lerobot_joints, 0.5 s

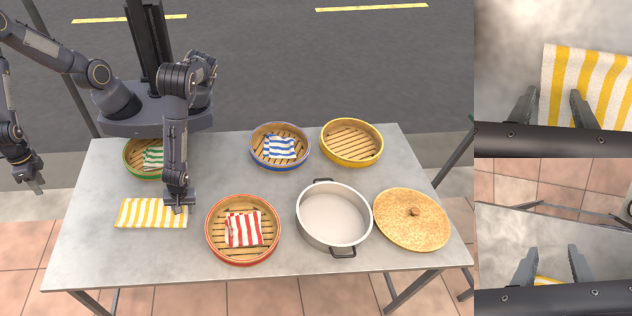R joints 30 25 12 108 146 -38 80, 440 -358 942, 14 1 -99, -96 -23 -14, 40. L joints -19 68 -16 97 -9 20 20, 461 96 755, 0 -3 -100, -2 -100 3, 46. Torso joints 565. Base. Camera 1112 280 1796, -65 3 -76, 7 100 -2
{"right_j1.pos": 30.4, "right_j2.pos": 24.6, "right_j3.pos": 12.1, "right_j4.pos": 107.7, "right_j5.pos": 146.0, "right_j6.pos": -38.3, "right_j7.pos": 80.3, "right_grip.pos": 36, "left_j1.pos": -18.5, "left_j2.pos": 67.8, "left_j3.pos": -15.8, "left_j4.pos": 96.7, "left_j5.pos": -9.3, "left_j6.pos": 20.1, "left_j7.pos": 19.6, "left_grip.pos": 42, "t1.pos": 564.7, "forward.pos": 0.0, "left.pos": 0.0, "turn_left.pos": 0.0}

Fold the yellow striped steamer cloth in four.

{"right_j1.pos": 30.4, "right_j2.pos": 24.7, "right_j3.pos": 12.1, "right_j4.pos": 107.7, "right_j5.pos": 146.0, "right_j6.pos": -38.4, "right_j7.pos": 80.2, "right_grip.pos": 36, "left_j1.pos": -18.6, "left_j2.pos": 68.4, "left_j3.pos": -15.8, "left_j4.pos": 96.2, "left_j5.pos": -9.2, "left_j6.pos": 20.1, "left_j7.pos": 19.8, "left_grip.pos": 36, "t1.pos": 564.5, "forward.pos": 0.1, "left.pos": 0.0, "turn_left.pos": 0.0}
